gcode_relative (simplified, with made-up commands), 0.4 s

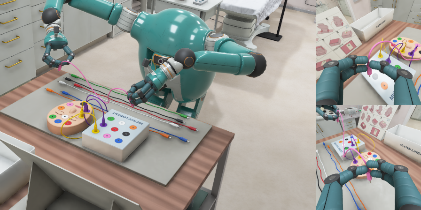R 623 -200 201, 56 65 -51, 77 -63 4, 1, tips 0 -10 129, 12 4 132, -12 11 131. L 701 152 217, 68 -50 -54, -69 -68 -23, 2, tips 0 10 130, 12 -8 127, -12 -9 131. Base. Camera 1681 721 912, -77 -36 -53, -47 88 9

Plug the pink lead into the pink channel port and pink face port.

T1 G91 G1 X17.1 Y43.1 Z-35.6 A12.6 B-7.2 C-6.8 S0.0
T1 M100 (thumb) 0.0 1.4 -1.1
T1 M100 (index) 0.0 -2.4 -1.1
T1 M100 (middle) 0.0 -1.7 -1.2
T2 G91 G1 X42.6 Y-42.3 Z-35.4 A-13.4 B-8.3 C0.6 S0.0
T2 M100 (thumb) 0.0 -2.2 -1.0
T2 M100 (index) 0.0 1.6 -0.1
T2 M100 (middle) 0.0 2.0 -1.0
